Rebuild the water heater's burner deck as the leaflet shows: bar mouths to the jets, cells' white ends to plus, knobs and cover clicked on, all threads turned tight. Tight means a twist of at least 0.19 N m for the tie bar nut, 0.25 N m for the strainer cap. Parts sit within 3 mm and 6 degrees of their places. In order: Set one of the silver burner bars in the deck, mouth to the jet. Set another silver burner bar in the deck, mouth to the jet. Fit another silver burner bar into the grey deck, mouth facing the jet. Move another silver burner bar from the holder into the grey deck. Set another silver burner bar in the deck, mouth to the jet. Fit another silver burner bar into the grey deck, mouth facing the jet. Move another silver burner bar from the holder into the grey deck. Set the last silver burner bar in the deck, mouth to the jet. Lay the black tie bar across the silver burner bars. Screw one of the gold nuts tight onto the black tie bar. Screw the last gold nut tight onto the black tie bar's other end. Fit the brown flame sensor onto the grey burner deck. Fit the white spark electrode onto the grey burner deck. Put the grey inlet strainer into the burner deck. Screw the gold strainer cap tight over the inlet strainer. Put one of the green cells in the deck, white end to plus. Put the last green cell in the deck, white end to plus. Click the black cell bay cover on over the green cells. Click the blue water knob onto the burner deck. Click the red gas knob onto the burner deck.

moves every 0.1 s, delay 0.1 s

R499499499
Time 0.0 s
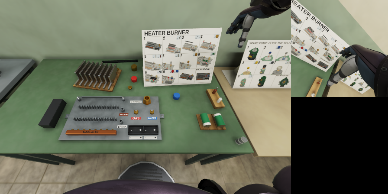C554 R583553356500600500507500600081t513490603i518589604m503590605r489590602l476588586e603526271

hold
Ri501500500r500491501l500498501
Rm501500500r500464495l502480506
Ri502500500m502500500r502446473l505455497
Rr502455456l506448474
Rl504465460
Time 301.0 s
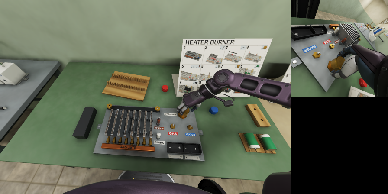C554 R549618319500600500402500480047t513512604i521573606m506570606r491534556l482533550e605554276

R477500503i499492500m500498500e491497513
R478500494i500497499e495497507
Rm500501500
Ri500501500m500501500
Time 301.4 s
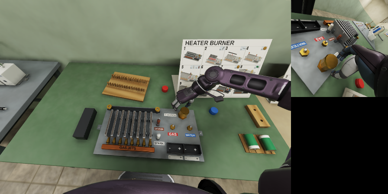C554 R542620321500600500402500480042t513512604i520566605m505566605r491534556l482533550e602554279

hold
hold
R503499489
R507499479
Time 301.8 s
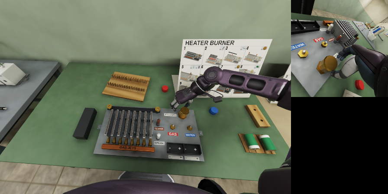C554 R542620321500600500402500480043t513512604i520567605m505567605r491534556l482533550e603554279

R507499471
R505500470
R512500478t507505500
R520500493t505507500
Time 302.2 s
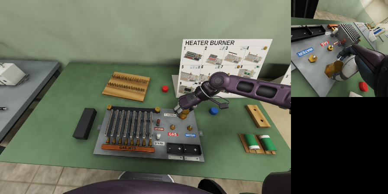C554 R545620311500600501402500480047t511508604i520567605m505567605r491534556l482533550e608554270

R516500511t501502500
R502500524e491498517
R494499533
R492499535m498493499
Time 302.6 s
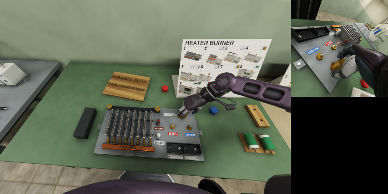C554 R549619316500600500402500479047t513512604i520569605m506573606r491534556l482533550e606553274

R486499521m499493499
R478500502i498493500m500498500
R483500484
R496499476i500499500m500501500
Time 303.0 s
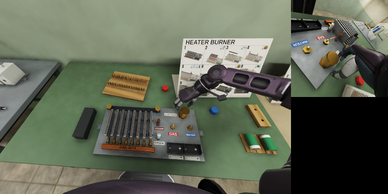C554 R544619321500600500402500480043t513511604i520567605m505566605r491534556l482533550e603553278

R504499471m500501500
R505500470i501501500e514496478
R512500479t506506501i500501500
R521499493t505508500
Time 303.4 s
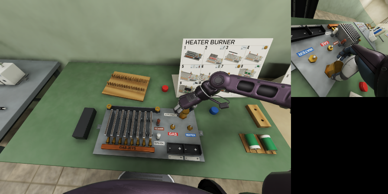C554 R545619311500600501402500480046t511508604i520567605m505567605r491534556l482533550e607553271

R516500511t501502500
R502500524
R494500533t499499500
R493500534t499499500m499493499
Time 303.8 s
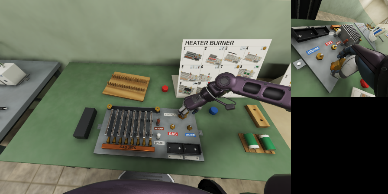C554 R549620316500600500402500479047t514512604i520569606m506573606r491534556l482533550e606554274

R486500520i499495500m499493499
R478500502i499492500m500498500e492496512
R483500484i500497500
R496499476i500500499m500501500
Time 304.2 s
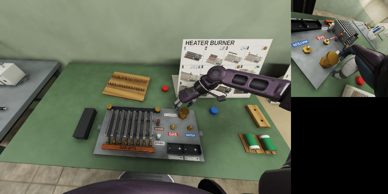C554 R544620321500600500402500480042t513512604i520567605m505566605r491534556l482533550e603553278

R504499471i500501500m500501500
R505499470
R512499479t507506500
R521499493t505507500
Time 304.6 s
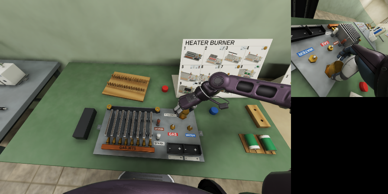C554 R545620311500600501402500480047t511508604i520567605m505567605r491534556l482533550e607553271

R516500512t501503500
R503500524t499500500e491500516
R494500534e485498526
R493501534m498493499
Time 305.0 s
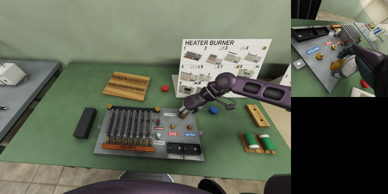C554 R549620316500600500402500479047t513512604i521569606m506574606r491534556l482533550e606554275

R486501520m499493499
R478500501i499493500m500498500
R483499484
R496499476i500499500
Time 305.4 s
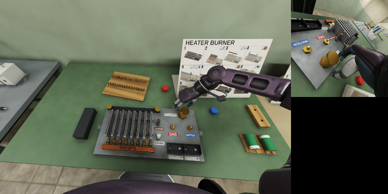C554 R544620321500600500402500480043t513511604i520567606m505566605r491534556l482533550e603553278

R504500471i500501500m500501500
R503500472i500501500
R504499490t506506501
R506499511t505508501e498497504
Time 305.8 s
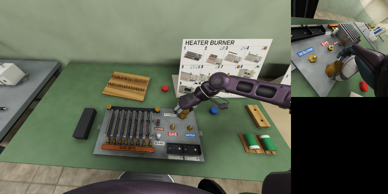C554 R544620312500600501402500480048t511507604i520567605m505567605r491534556l482533550e607553272

R506500518t503506500e495499508
Re497499505
Rt499500500
Rt498498500
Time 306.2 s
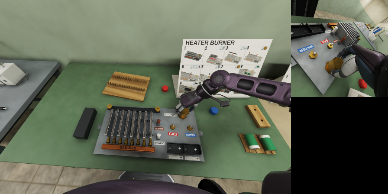C554 R547620316500600500402500480041t515514605i520567605m505568605r491534556l482533550e606553274

hold
hold
R499499499t499505500i500495500m500495500
hold
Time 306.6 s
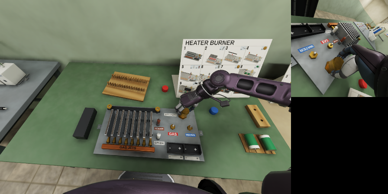C554 R547620316500600500402500480042t513512605i520567606m505567605r491534556l482533550e606553274

Ri500495500
R499500499t500501500i500499500m501500500
Rt501512498i499494499m500495499r500500499l500500499
R499500499500502500500t502524494i499488498m500489497r500500497l500500498
R499499499500508500500t503532489i498484496m499485495
R499499499500515500500l501500498
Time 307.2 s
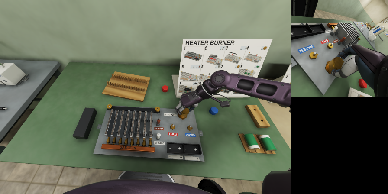C554 R547620316500600500401500483035t513516604i520563605m506563605r491534553l482533548e606553273

R498499499500520500500t503532489i498483496m499484495r500500498l501500498
R498499500500521500500r500500498
R499499500500521500500t506532489r500500498l500500498
R499499501500522500500r500500498l500500498
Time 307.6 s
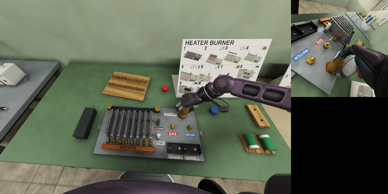C554 R547620316500600500400500509034t509516604i520562605m505563605r492534551l483533546e609553269

R499499501501522500500
R499499501501521500500t509532489r500500498l500500498
R499499501500516500500
R499499502500512500500t512532489m499483494r500501498l500501499
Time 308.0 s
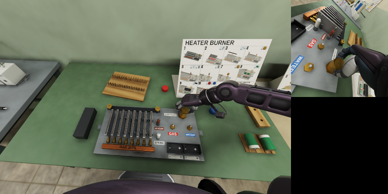C554 R547620316500600500406500534034t507516604i521561605m506564605r492534549l482533544e611552265

R500499502500509500500
R499500500500498500500
Rt513532488r500501499l500501499
hold
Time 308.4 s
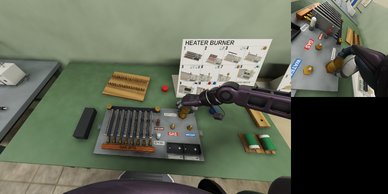C554 R547620316500600500406500535033t509516604i521561605m505563605r492535548l482534544e611552265

hold
Rt512533489r500501499
hold
R499500499500504500500t513533488
R499500499500506500500
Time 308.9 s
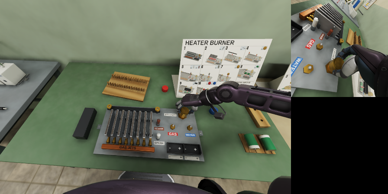C554 R546620316500600500407500536034t511516604i521561605m505563605r492536547l482535543e611552265

R499500499500507500500
R499500500500507500500
R499500500500499500500
hold
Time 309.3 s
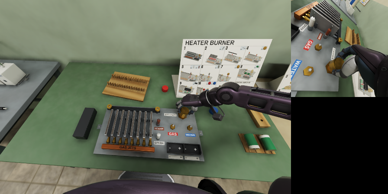C554 R547620316500600500409500541034t512516604i521561605m505563605r492536547l482535543e611552264

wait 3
Rt507522494i497490497m500489497
Rt502505500i499498500m500497500
Rt500498500i500502500m500501500
Rt500497500i500504500m500504500
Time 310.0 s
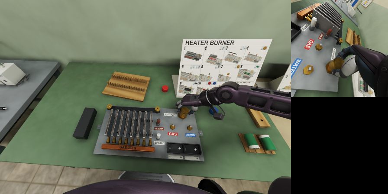C554 R546620316500600500407500538036t512515605i521562605m505563605r492536547l482535543e611552264

Rt501493500i500507500m500507500r500500501l500500501
Ri499507500m500508500r500500503l500500502
Rt500497500i499504500m500503500r500499503l500499503
Rt500501500i499501500m500499500r500498505l501498505
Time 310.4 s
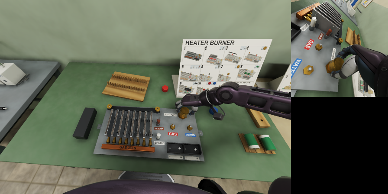C554 R547620316500600500408500539049t513508605i521569606m505571605r492536548l482535544e611552264

Ri499499500r500500503l500499503
Rr500500503l500500503
R499497499r500500503l500500501
R499492499r500500502l501499502
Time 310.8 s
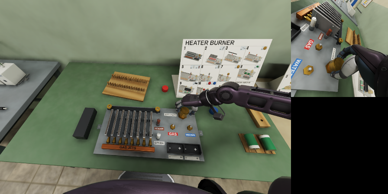C554 R547620316500600500408500539046t513510605i520568605m505569605r492535553l482533548e611552264

R499485499500499500500
R500479499500498500500r500500501l500500501
R502476499500494500500
R507480497500485499500
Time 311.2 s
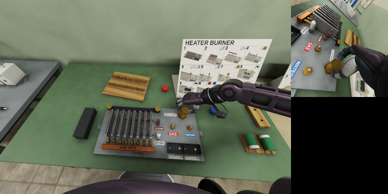C554 R547614316500600500407500537046t513510605i520568605m505569605r492535555l482533550e612550262

R511486495500477499500r500499501
R514489494500472500500
R514490494500471500500
R512491495500474500500
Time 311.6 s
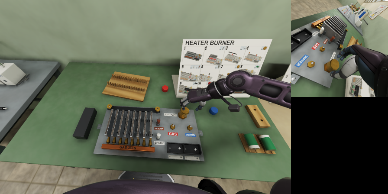C554 R551608314500600500400500508046t513510605i520568605m505569605r492534556l482533550e612550262

R509494496499480500500e497496506
R506496497499486500500
R503497498500492499500
R501498499500496499500
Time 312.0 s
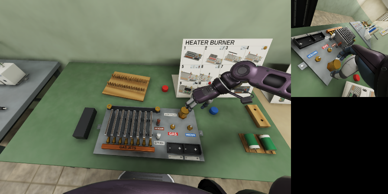C554 R555606312500600500401500483046t513510605i520568605m505569605r492534556l482533550e611548264

hold
hold
hold
B500496496
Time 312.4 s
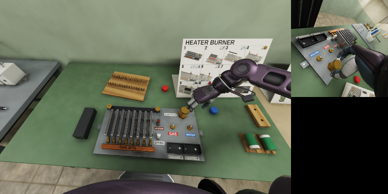C554 R555606312500600500402500481046t513510605i520568605m505569605r492534556l482533550e611548265

B499485486
R500500499 B497472473
B495460462
B493452455
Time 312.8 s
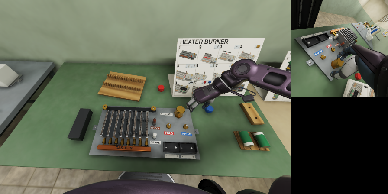C554 R556605312501600500402501481046t513510605i520568605m505569605r492534556l482533550e615548262

B493448451
B493448451
B494452454
B495460462
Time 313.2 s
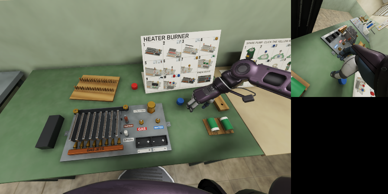C554 R555606312500600500402500481046t513510605i520568605m505569605r492534556l482533550e613548262

B496471472
B498484485
hold
hold
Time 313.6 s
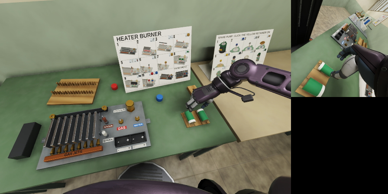C554 R554606312500600500402500481046t513510605i520568605m505569605r492534556l482533550e609548266

hold
hold
hold
hold
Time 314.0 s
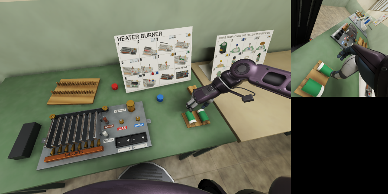C554 R555606312500600500402500481046t513510605i520568605m505569605r492534556l482533550e611548265

hold
R499500500
R499504499
R500510499
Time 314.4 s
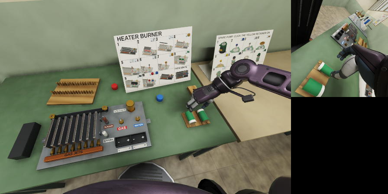C554 R555606312500600500402500481046t513510605i520568605m505569605r492534556l482533550e611549265

R500519499
R500526499
R500527498
R499523498
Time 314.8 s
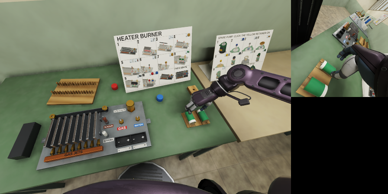C554 R556613312500600500402500481046t513510605i520568605m505569605r492534556l482533550e610552266

R499516499
R499510500
R499505500
hold
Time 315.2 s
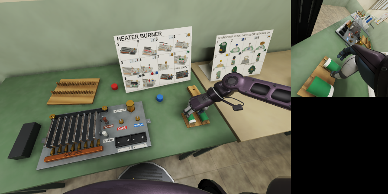C554 R556619312500600500402500481046t513510605i520568605m505569605r492534556l482533550e610554266

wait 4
R499499499
hold
hold
hold
R499503500
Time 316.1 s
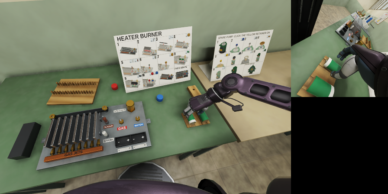C554 R556619312500600500402500481046t513510605i520568605m505569605r492534556l482533550e610554266

R499508500
R499514500
R500516499
R500514499
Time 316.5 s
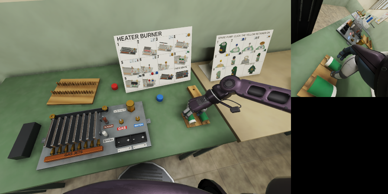C554 R556624312500600500402500481046t513510605i520568605m505569605r492534556l482533550e610555267

R500509499
R499504500
hold
hold
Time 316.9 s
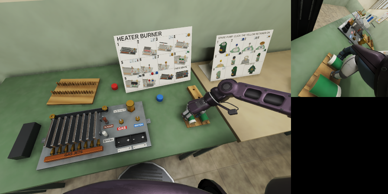C554 R556626312500600500402500481046t513510605i520568605m505569605r492534556l482533550e609556268

hold
Rt501512500i498495501m498495501
Rt500511500i500496500m498496501
Rt501516498i500492499m499492498
Rt501516497i501492499m500492498
Rt502515497i500492499m500492498
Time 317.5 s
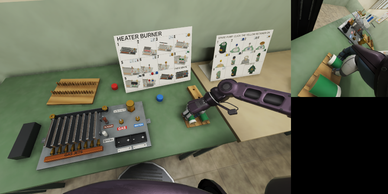C554 R556626312500600500402500481030t513521605i519563605m503563605r492534556l482533550e609556268

Rt501515497i500492499m500493498
Rt500515497
Rt499515497
Rt498515497m500493498
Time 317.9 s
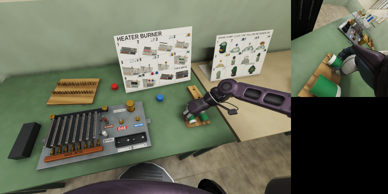C554 R556626312500600500402500481028t513522605i520562606m503562605r492534556l482533550e609556268

hold
hold
hold
R499494500e501494499
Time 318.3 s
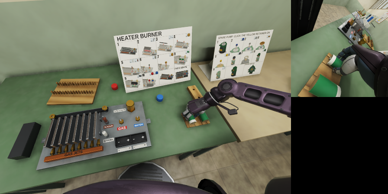C554 R556626312500600500402500481028t512522606i520562606m503563605r492534556l482533550e609556268

R498487499500499500500
R496476499500497500500
R491470496500494500500
R482475493500487499500
